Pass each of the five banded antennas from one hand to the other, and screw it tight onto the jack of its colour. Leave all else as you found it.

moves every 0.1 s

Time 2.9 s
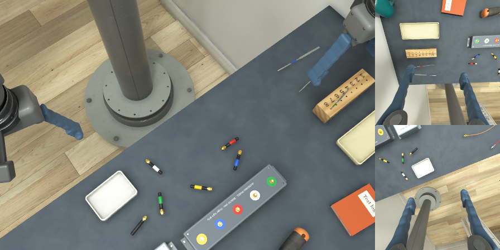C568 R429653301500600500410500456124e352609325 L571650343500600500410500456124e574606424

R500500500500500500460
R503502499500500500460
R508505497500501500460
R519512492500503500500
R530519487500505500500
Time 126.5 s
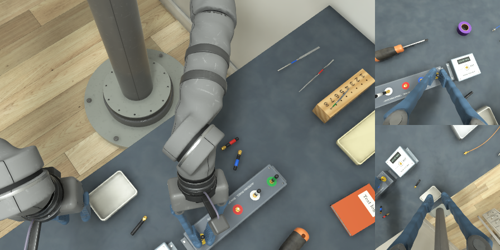C568 R444667274500600500401500485022e379626321 L503686264507587450402498483006e506623379

L499502500500529500500
L499502500499531500500
L499501500497531499500
L499501500495531498500
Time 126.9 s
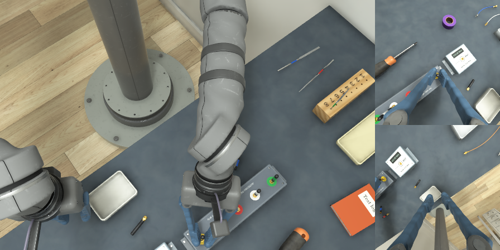C568 R444667274500600500401500485022e379626321 L503686264493586450401498510006e509622379

L499501500493528498500
L499501500493524498510
L500501500494517499508
hold
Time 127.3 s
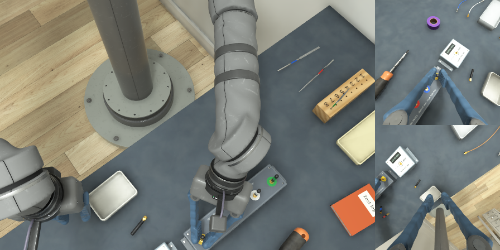C568 R444667274500600500401500485022e379626321 L502686264478583449409501541012e512623380

hold
hold
hold
hold
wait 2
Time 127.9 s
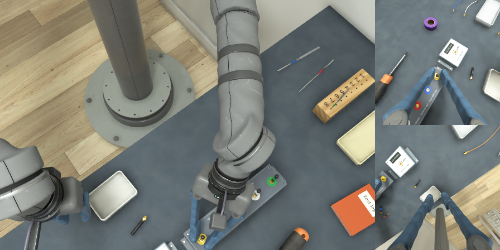C568 R444667274500600500401500485022e379626321 L502686264477582448410502544014e512624380

L500500499504485500500
L501500499507469500500
L500501499508455501500
L502501500506447501500e481497496
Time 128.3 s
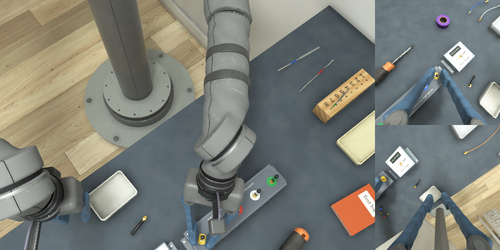C568 R444667274500600500401500485022e379626321 L503687264492586449401500515014e510624380

L503502501501442504500
L503502501496437507500
L502503501491437511500
L501503501488441514500
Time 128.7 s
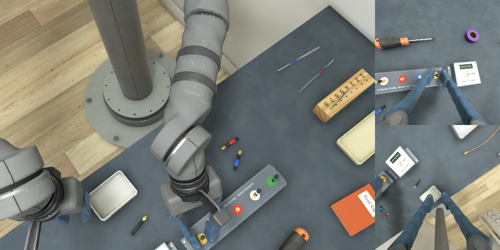C568 R444667274500600500401500485022e379626321 L503688264519585450412491453014e503624379

L501502501488452514486
L501501501491469510500
hold
hold
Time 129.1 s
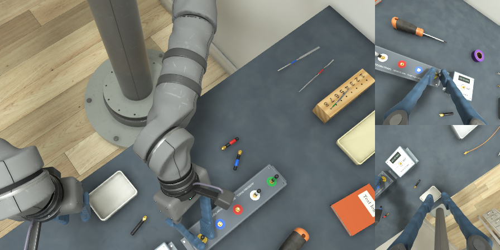C568 R444667274500600500401500485022e379626321 L504688264527582450435478428008e498624379

hold
hold
L500500499502506498500
L499500499506519495500
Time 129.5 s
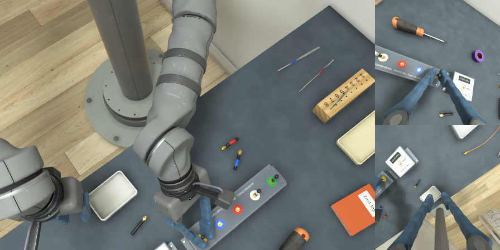C568 R444667274500600500401500485022e379626321 L504688264527583451433479429007e498624379

L499500499509535491500
L498500499511550489500
L498500499510560487500
L498500499507564487500
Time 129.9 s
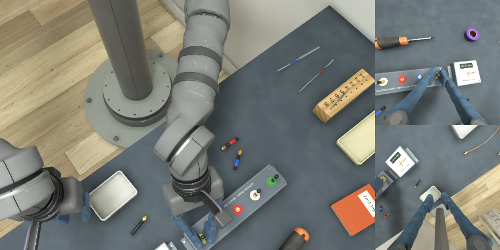C568 R444667274500600500401500485022e379626321 L503688264511586450405495469006e503624379

L498500500502566486500
L498500500497566486500
L498499500493564485500
L498499500490559485500
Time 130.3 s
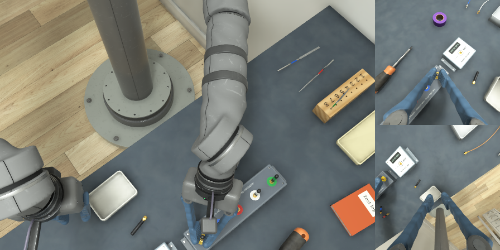C568 R444667274500600500401500485022e379626321 L503688264488585449408509537006e510625380

L499499500489549486510
L499499500491533490507
hold
hold
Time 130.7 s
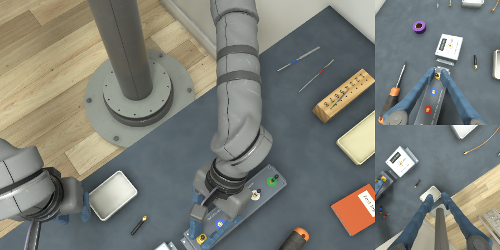C568 R444667274500600500401500485022e379626321 L502688264477582448428521566014e513625381

hold
L501501500500501499500
L501501500501496501500
L500500500505484505500e500497499
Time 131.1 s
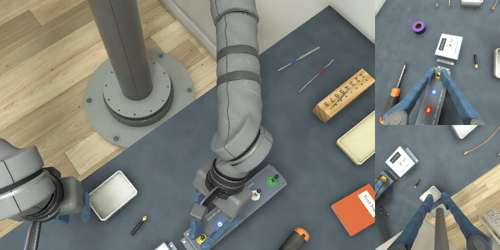C568 R444667274500600500401500485022e379626321 L502688264478582448427522565014e513625381

L501500500508468509500
L501500499510454512500
L502500499510444513500
L502500499506438514500
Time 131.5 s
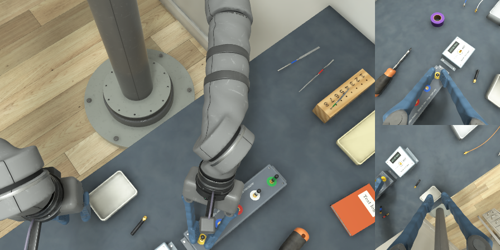C568 R444667274500600500401500485022e379626321 L503688264492586449404506526014e511625380

L502500500503435513500
L503500501497433514500
L501499500493433514500
L502499501489438514500
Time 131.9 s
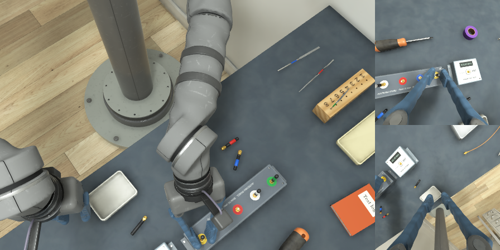C568 R444667274500600500401500485022e379626321 L503688264515586450410491458014e504624379

L501499500487446513486
L501499501490463509500
hold
L500500500497491502500
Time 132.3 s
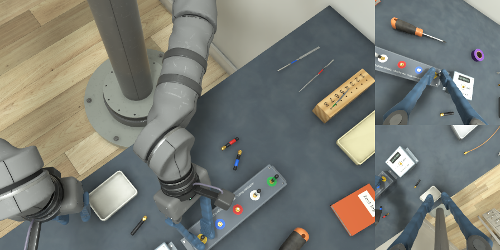C568 R444667274500600500401500485022e379626321 L504688264527583450433479429014e498624379

hold
hold
L500500499500502500500
L500500499504514497500
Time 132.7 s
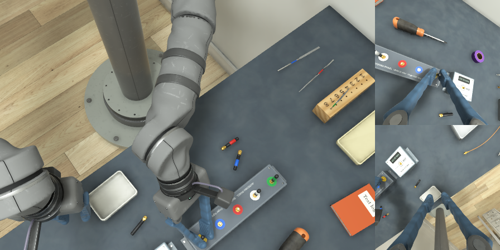C568 R444667274500600500401500485022e379626321 L504688264528582450435478427007e498624379

L499500499508529493500
L499500499511545489500e521497501
L498500499511557487500
L498500499508563486500
